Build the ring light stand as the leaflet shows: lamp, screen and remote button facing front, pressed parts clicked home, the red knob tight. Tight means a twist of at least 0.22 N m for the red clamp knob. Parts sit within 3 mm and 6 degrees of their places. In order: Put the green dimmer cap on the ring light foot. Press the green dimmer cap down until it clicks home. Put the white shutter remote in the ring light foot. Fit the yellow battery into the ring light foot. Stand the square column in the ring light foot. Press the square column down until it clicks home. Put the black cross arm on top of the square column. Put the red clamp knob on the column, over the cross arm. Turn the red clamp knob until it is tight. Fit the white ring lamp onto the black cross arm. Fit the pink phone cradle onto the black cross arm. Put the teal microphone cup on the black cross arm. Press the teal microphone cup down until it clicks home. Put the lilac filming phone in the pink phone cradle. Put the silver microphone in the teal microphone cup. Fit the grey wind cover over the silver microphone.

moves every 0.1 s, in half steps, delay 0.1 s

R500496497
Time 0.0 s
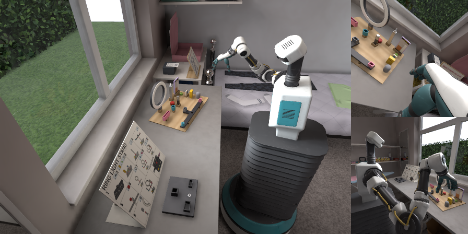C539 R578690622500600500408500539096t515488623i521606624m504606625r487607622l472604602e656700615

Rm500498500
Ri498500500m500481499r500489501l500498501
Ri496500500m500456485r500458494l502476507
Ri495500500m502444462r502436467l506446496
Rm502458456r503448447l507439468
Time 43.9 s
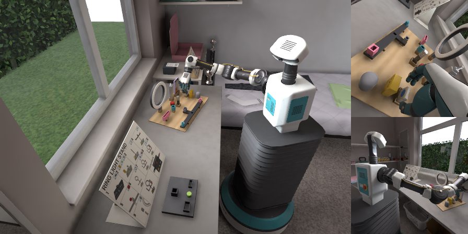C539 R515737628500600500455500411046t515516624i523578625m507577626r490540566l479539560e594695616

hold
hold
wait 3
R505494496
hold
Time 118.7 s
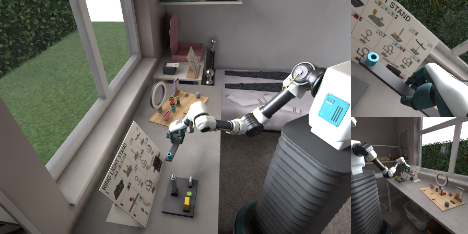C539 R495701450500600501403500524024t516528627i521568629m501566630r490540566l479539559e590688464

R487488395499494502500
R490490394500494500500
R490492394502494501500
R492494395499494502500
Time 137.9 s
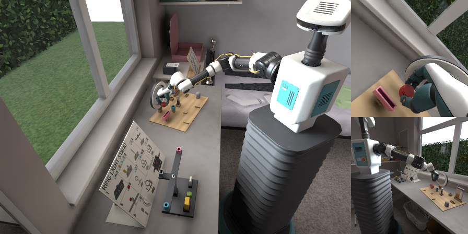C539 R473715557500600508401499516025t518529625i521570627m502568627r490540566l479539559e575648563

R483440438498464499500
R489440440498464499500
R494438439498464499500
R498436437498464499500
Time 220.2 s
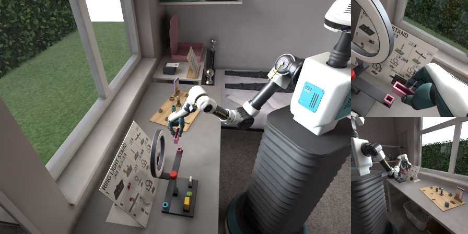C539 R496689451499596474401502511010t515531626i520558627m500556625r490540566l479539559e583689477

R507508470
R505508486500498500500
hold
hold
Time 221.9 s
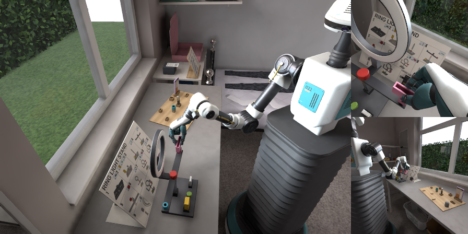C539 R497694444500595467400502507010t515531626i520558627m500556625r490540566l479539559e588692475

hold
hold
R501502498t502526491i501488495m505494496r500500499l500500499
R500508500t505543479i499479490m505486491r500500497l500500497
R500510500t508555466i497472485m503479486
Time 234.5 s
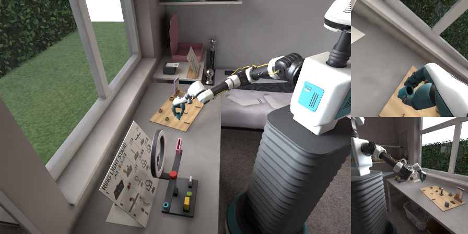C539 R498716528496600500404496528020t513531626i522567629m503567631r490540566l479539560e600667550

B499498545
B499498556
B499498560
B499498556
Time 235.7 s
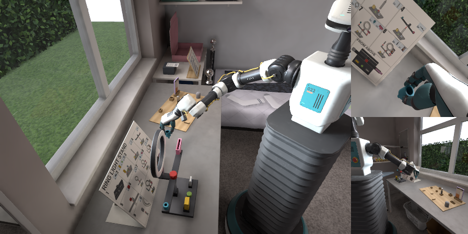C539 R483715487496600499400496502020t513531626i522567629m503567631r490540566l479539560e575667535

hold
hold
R503480485500496500500
R507460470501492498500
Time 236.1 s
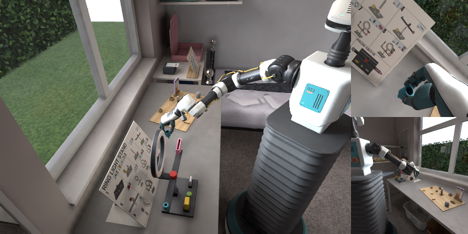C539 R482716487496600499400496502020t513531626i522567629m503567631r490540566l479539560e575667535

R507440456504488498500
R511430444504486498500
R515420432504486498500
R517418426504486498500
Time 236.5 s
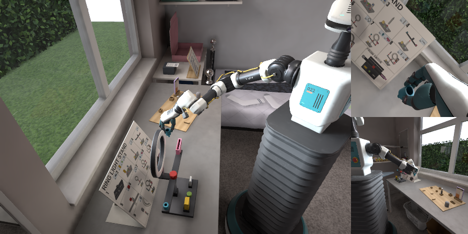C539 R484705479497600501400497494020t513531626i522567629m503567631r490540566l479539560e572666532

R521418419504484498500
R528424417504484498500
R536434415503486500500
R544444411503488500500
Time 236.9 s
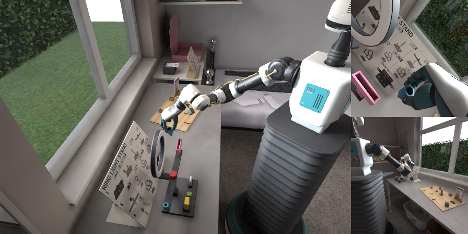C539 R488688462498600503401499483020t513531626i522567629m503567631r490540566l479539560e567676514

R554460408503490500500
R561472406502490501500
R562486404502490501500
R559496402502492501500
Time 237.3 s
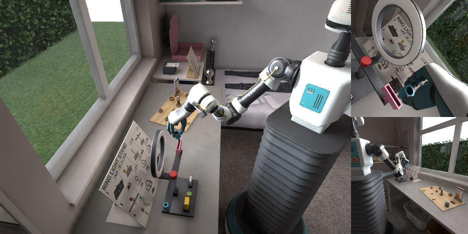C539 R499679443497600504403498475020t513531626i522567629m503567631r490540566l479539560e569687482

R548504399500492503500
R534508394500492503500
R514512395500494503500
R497516392499496504500
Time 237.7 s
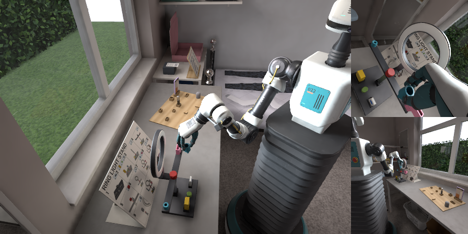C539 R509680421495600505405497469020t513531626i522567629m503567631r490540566l479539560e583689451

R480516394498498506500
R466514397497498508500
R455512401497498508500
R449512407495500506500
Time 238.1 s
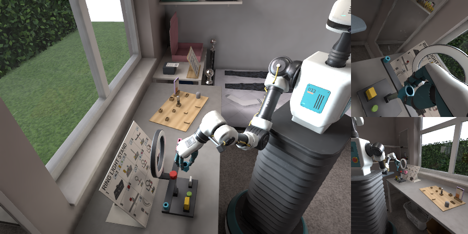C539 R505684398492600504406494467020t513531626i522567629m503567631r490540566l479539560e588682436

R446512411495500506500
R444512417494500508500
R450510432494502508500
R458508445495502506500
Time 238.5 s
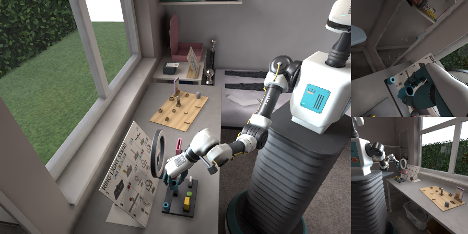C539 R493687379488599502407489466020t513531626i522567629m503567631r490540566l479539560e581672429

R470510463496502505500
R481512479496502505500
R492510494
hold
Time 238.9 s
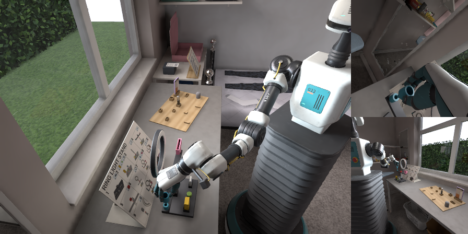C539 R485690369484599501407485467020t513531626i522567629m503567631r490540566l479539560e577665425

R502498501
hold
hold
hold
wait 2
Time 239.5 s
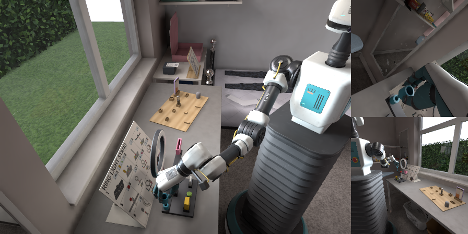C539 R485691369484599500407484468020t513531626i522566629m503567631r490540566l479539560e577665426

R502496501
hold
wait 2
R506502502
R508508503
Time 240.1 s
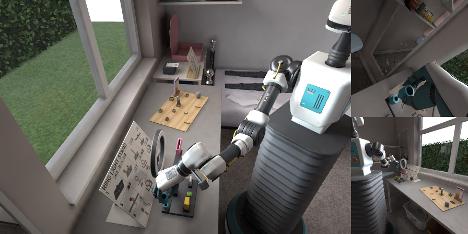C539 R484691369483599500407484468020t513531626i522567629m503567631r490540566l479539560e576665426

R506508502
R504506501
R503506500
R503508500
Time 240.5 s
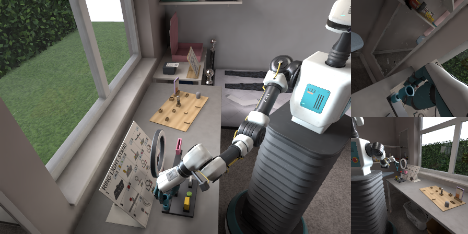C539 R485694370484599500407484468020t513531626i522566629m503567631r490540566l479539560e577666426

R503506500500502500500
R504506501
hold
hold
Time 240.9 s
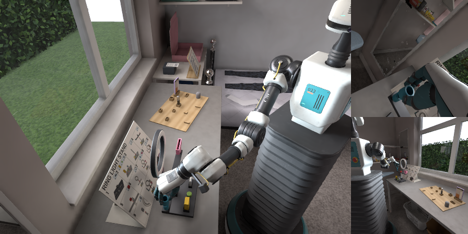C539 R485696370484599500406485468020t513531626i522566629m503567631r490540566l479539560e577666426

R503496500
hold
R503498500t503515496i500483495m503482492l500500499
R503502500t505534486i498473490m502473486r500500498l501501498
R504508501t509551472i495466486m500465480r500500497l501500497
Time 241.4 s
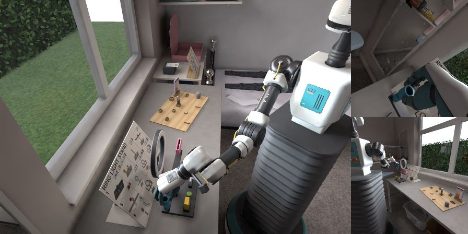C539 R485696370484599500406484468020t513528626i525562627m507565630r490540566l479539559e577666427

R504510501t511559464i493469486m497465480l501500497
R504512501t514560463i492472487r500500497l501500497
R504514501t516558465r500500497
R502516501t517557465m497465479l500500498
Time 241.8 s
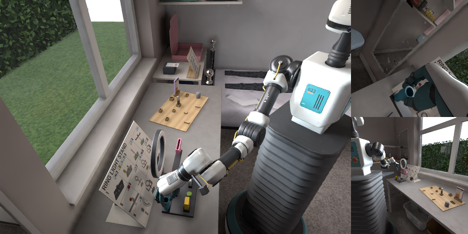C539 R485698369483599500406484468017t508529626i526558627m507565630r490540562l479539556e578667427

R500518503t518557466r500500497l500500498
R502524504
R502530504t520557465i492472486m497463478r500501497l500501498
R502536501
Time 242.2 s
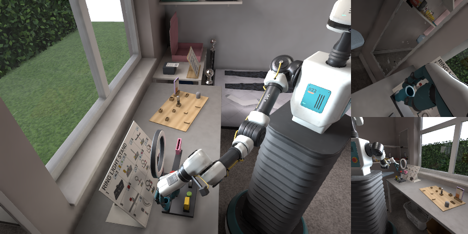C539 R485699369482598499407483469017t507530625i526559627m508565630r490540559l479539554e577667427

R503536502t515556467i491470485r500501498l500501498
hold
R502524504
R504514505r499501499l500501499
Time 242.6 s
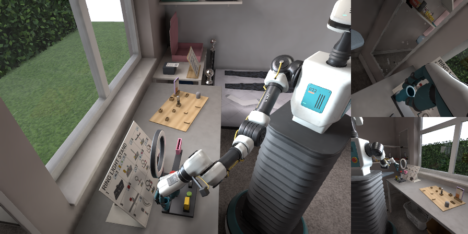C539 R485700369482598499407482468015t503531624i526557627m506566630r490541557l479540552e577667427

R504512505
hold
Ri492475486m497463478r500502499
hold
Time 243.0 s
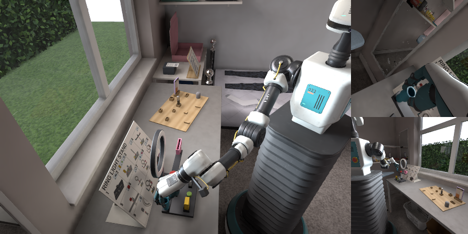C539 R485700369483598499407483469013t499532624i525554626m507566630r490542556l478541551e577667427

hold
R504504508t525554469i493477488
R506496509
R506492509
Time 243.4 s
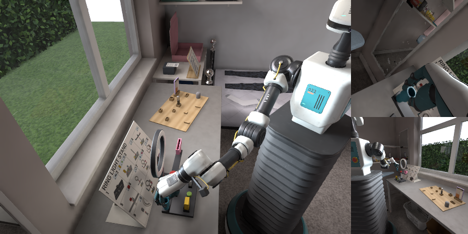C539 R485699369483599499407483468012t497532623i525553625m508565630r490543556l478541551e577667427

R504490508t527554468m496462477
R504490508
hold
hold
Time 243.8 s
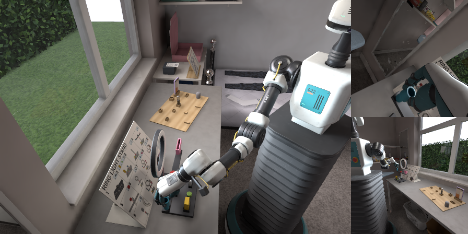C539 R485699369484599499407484468013t499531624i524555626m507566630r490543556l478541551e578667427

Ri493475486
R504492505
R504490505
R504488505
hold
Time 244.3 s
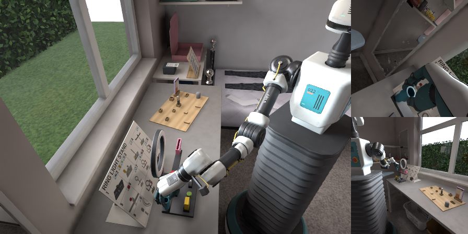C539 R485699369484599499406484468014t500531624i526555626m507566630r490543556l478541551e578667427

Rt525555467i492475487
hold
hold
R500494503501498491500t513532489i495486494m498479491
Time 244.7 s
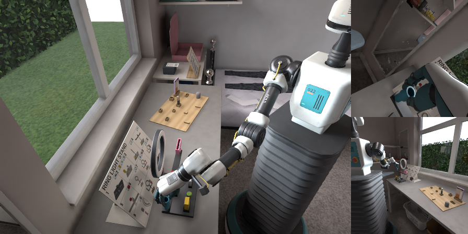C539 R485698369484599499406484468014t501531624i526555626m507565630r490543556l478541551e578667427

R498498503502498484500t499500500i500499500m500499500
R496500505503498482500t499498500i500501500m500502500
R496502505502498484500t499497499i500503499m500504499
R498504503501498486500t503494499i500509498m500507497r500499502l500499501
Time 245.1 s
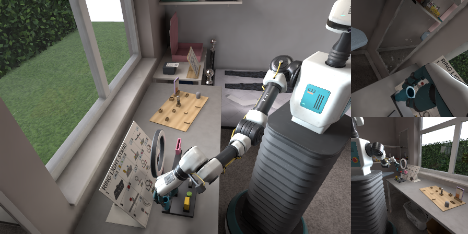C539 R485698369492600500406492467019t502528625i526557627m507567630r490543556l478541551e574663427

R500502503501500488500t509487499i500518498m499512495r500496503l501497503
Rt511491500i500519498m500506497r500499505l501498505
Rt509497501i497510500m500501499r500499503
Ri498500501m500497500r500501505
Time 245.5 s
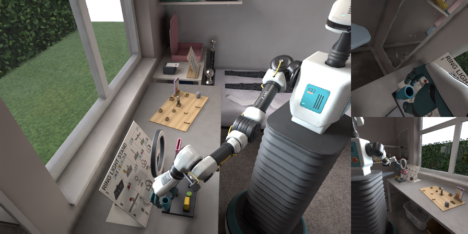C539 R484699370500600500406500467042t509518624i526574625m506577626r490540559l479539554e571659426

Rt503503500r500499505l500501503
Rr500499505
Rm500499500r500500502l500500503
Rt501507500i497493500m498493500r500500501l500500501
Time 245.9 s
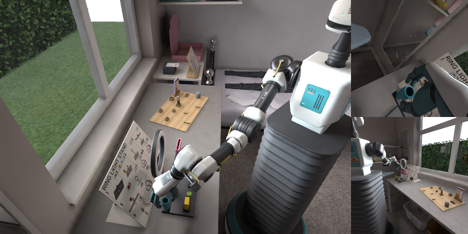C539 R484699370500600500406500467039t515520624i524574625m506574626r490540565l478540558e571659426

Rt502516500i498491501m497490502
Ri498491501m498489502
Rt501511500i499490500m499488500
Rt501516498i499490500m500486498
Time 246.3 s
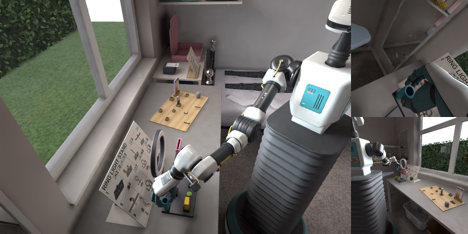C539 R484699370500600500406500467023t516529625i522567627m504567628r490540566l478540559e571659426

Rt501523495m501484496
Rt501531491i500490499m501483493
Rt500534488i500486497
Rt498534488m502483493
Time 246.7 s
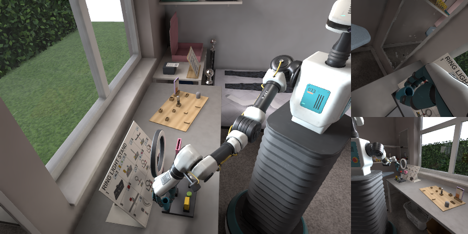C539 R484699370500600500406500467020t518529627i522565628m503564629r490540566l478540559e571659426

Rt497533488
hold
hold
R503488500
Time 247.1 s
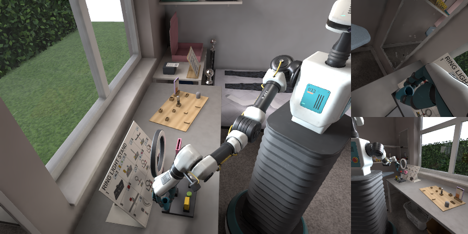C539 R484699370500600500406500467020t517530627i523565629m503564630r490540566l478540559e571659426

R503474500
R503464500
R504464501
R504476501
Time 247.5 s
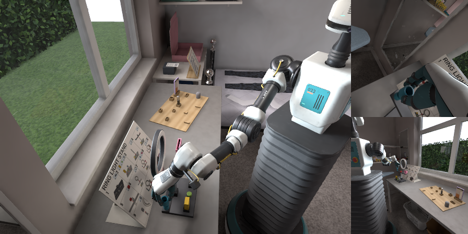C539 R484694370500600500406500467020t515530627i523565629m503565630r490540566l478540559e570658426

R504488501
hold
hold
R504498501498502503500
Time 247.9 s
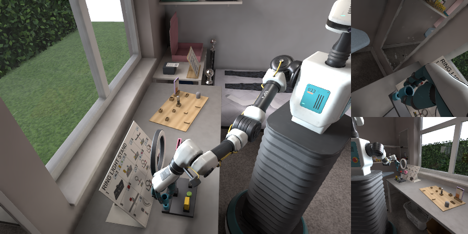C539 R484692370500600500406500467020t515530627i523565629m503565630r490540566l478540559e570658426

R504500501498502506500
R507500500498502506500
R507500500498502506500
R504504501
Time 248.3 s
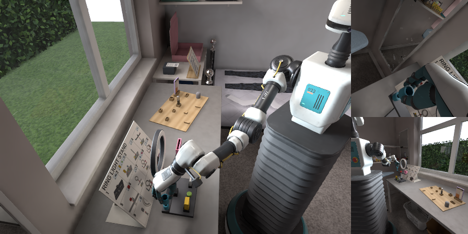C539 R485693370496600498405496468020t515530627i523565629m503565630r490540566l478540559e572661426

R503508500
R502506501
R503506500
R503502500
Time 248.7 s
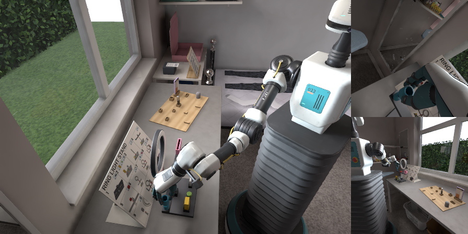C539 R484695370496600498405495468020t515530627i523565629m503565630r490540566l478540559e573662426

hold
R504496501
hold
Rt501518495i499483495m503486493l501499501
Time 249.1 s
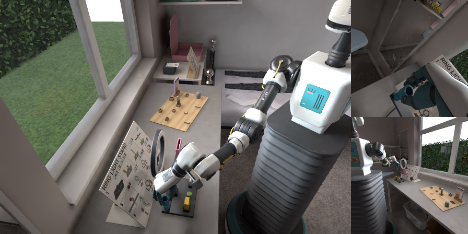C539 R485696370496600498405495468020t515530627i523565629m503565630r490540566l478540559e573662426

R503502500t503537485i497474491m502476488r500500498l501500499
R503508500t507553471i494466485m500468482r500500497l501500497
R503510500t509560463i491467484m498467480
R503510500i490468485r500500497
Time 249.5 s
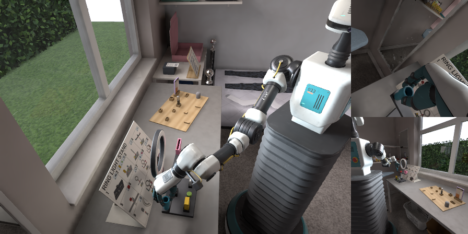C539 R484697370496600498405495468019t514528627i527560628m507564629r490540564l479540557e573662427

R504512501t511559464i491469485r500500497l500500498
R504514501l500500498
R503518500t512559464r500500497l500501498
R502526501
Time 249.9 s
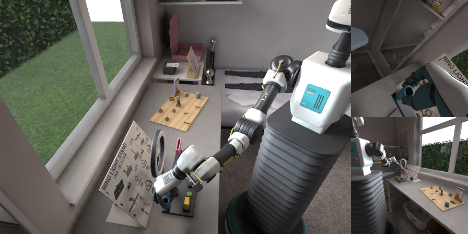C539 R484699370495600498405495468018t513529626i526560628m506565629r490540561l479540554e573662427

R503534502t513559464i491468485r500501497l500501498
R504540501
R504540501t510559465i490467484m498467481l500501498
Rr500501498
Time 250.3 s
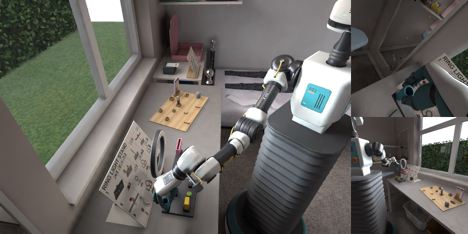C539 R484700370494600497405493468018t513528627i526560628m506564628r490541558l478541552e573662427

R504526501
R506514502
R506512499r499502499
hold
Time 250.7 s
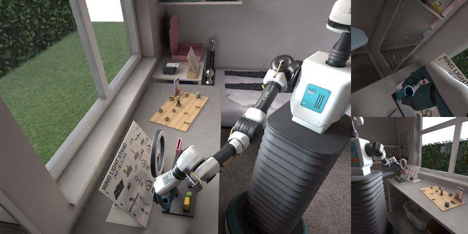C539 R484699370495600498405494469018t513528627i527559627m507564628r490542556l478542551e572662427

hold
R507504500
R507496500
R507494500
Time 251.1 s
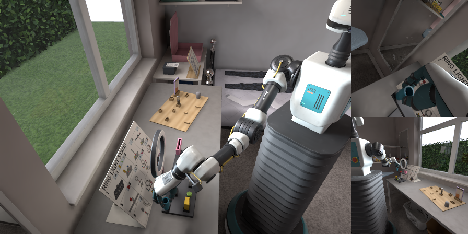C539 R484699370495600498405495468018t513528626i527559627m507564628r490543556l478542551e573662427

R507492500
R507490500
hold
hold
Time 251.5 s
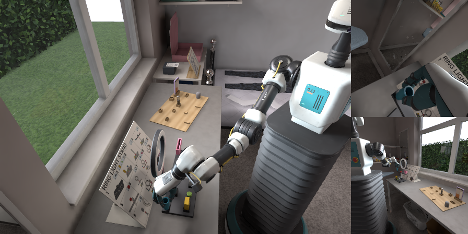C539 R484699370496600498405495468018t512528626i527559627m507564628r490543556l478542551e573662427

R506490499
R506488499
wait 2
R506490499t505534488i494483494m499481492
R506492499t501500500i500499500m500499500
R506496499t500498500i500502500m500502500
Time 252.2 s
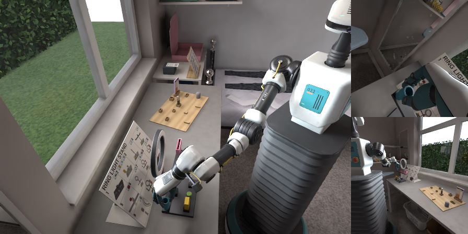C539 R484699370496600498405495468019t512528626i527560628m507565629r490543556l478542551e573663427

Rt500496499i500503499m499503499
Rt501494499i500509498m499507498r500499502l500499502
R503492500t502488498i497516497m499514496r501497503l500499504
R503480500t502493499i496515497m500511496r500499505l500499503
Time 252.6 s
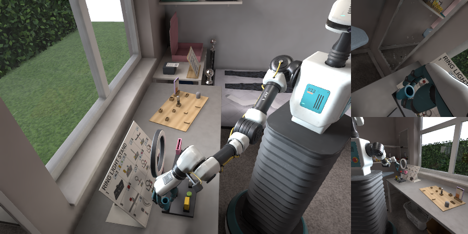C539 R485699370496600498405495468030t513523626i528566627m506571628r490542557l478541552e573662427

R503464502t501497499i497506499m500502498r500499503l501499505
R510446507t501502499i499499500m500496500r499501505
R517434517500504500500m500495501r500499505l501499504
R535440540500506500500i500498500m500497500
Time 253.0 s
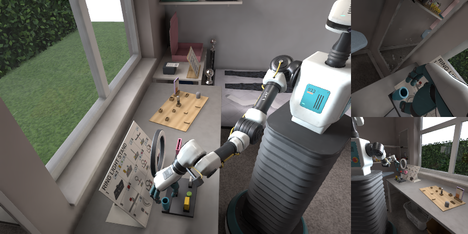C539 R485691371495600498405495469042t515519624i524576625m506576625r490541562l479540557e573662426

R552450562500508500500r500499503
R559464579501508498500
R558476591503508500500
R551488596503508500500
